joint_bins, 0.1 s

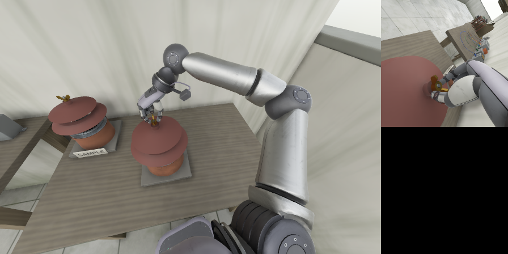R joints 121 47 81 98 -47 -70 -35, 450 -40 280, -1 1 -100, 10 100 1, 8, tips 13 25 105, 13 53 105, 6 38 54, -8 35 48. Torso joints 654. Base. Camera 123 -33 584, 61 -27 -75, -40 -92 0

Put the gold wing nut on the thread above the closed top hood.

127 127 129 124 130 125 123 56 128 124 128 128 132 128 128 128 130 128 127 130 128 128 128 128
